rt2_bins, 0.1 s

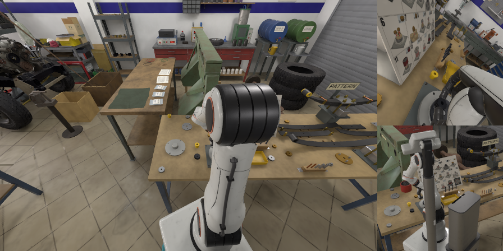R 391 -273 59, 1 0 -100, -49 -87 -1, 8, tips 25 46 154, 25 86 156, 9 64 90, -14 60 80, -31 59 72. Base. Camera 16 121 720, 66 -31 -69, -42 -91 0

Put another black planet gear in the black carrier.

0 128 128 126 128 128 128 255 128 128 128 128 128 128 128 128 128 128 128 128 128 128 128 128 128 128
